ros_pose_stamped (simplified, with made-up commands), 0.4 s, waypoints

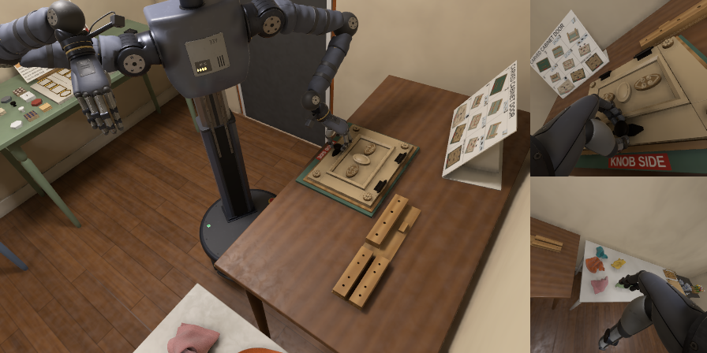R 400 -300 563, 0 0 -100, 100 0 0, 96, tips 15 -12 123, 21 106 124, 4 106 125, -13 107 122, -28 104 102. L 285 388 60, 0 2 -100, -65 -76 -1, 26, tips 16 -26 124, 24 -67 125, 6 -66 125, -10 -40 63, -21 -40 57. Base. Camera 1214 -179 1052, -67 18 -72, 37 92 -11
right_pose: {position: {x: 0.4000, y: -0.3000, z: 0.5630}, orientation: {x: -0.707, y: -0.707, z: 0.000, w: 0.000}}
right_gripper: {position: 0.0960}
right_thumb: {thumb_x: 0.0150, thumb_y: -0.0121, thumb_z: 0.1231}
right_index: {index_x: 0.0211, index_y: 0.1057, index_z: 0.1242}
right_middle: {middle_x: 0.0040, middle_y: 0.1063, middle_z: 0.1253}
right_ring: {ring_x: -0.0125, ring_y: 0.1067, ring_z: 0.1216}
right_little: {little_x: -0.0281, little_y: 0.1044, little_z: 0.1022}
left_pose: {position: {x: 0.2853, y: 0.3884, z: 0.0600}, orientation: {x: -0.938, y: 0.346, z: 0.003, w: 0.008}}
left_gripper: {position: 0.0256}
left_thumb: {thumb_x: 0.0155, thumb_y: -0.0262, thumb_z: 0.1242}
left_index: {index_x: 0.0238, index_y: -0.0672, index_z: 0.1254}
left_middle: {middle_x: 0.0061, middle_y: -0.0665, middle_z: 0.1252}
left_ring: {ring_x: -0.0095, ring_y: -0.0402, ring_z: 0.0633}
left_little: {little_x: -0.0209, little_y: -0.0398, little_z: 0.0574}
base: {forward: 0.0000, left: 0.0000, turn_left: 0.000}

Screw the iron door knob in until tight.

right_pose: {position: {x: 0.4007, y: -0.3000, z: 0.5629}, orientation: {x: -0.707, y: -0.707, z: 0.000, w: 0.000}}
right_thumb: {thumb_x: 0.0149, thumb_y: -0.0120, thumb_z: 0.1231}
left_pose: {position: {x: 0.2867, y: 0.3878, z: 0.0607}, orientation: {x: -0.692, y: 0.722, z: 0.003, w: 0.008}}
left_gripper: {position: 0.0101}
left_thumb: {thumb_x: 0.0155, thumb_y: -0.0372, thumb_z: 0.1212}
left_index: {index_x: 0.0227, index_y: -0.0630, index_z: 0.1243}
left_middle: {middle_x: 0.0061, middle_y: -0.0615, middle_z: 0.1232}
left_ring: {ring_x: -0.0095, ring_y: -0.0403, ring_z: 0.0586}
left_little: {little_x: -0.0208, little_y: -0.0399, little_z: 0.0546}
base: {forward: -0.0002, left: 0.0001, turn_left: 0.000}
